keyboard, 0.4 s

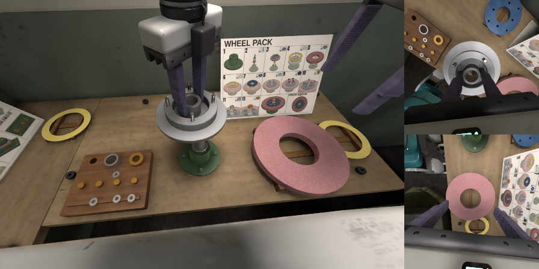R 290 178 256, 0 100 0, 6 0 100, 128. L -27 229 256, -1 100 0, 63 0 78, 46. Base. Head -5 54. Camera 480, 0 81 59, 100 0 0

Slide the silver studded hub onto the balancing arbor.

L> d15 f53 s7 e1 x10
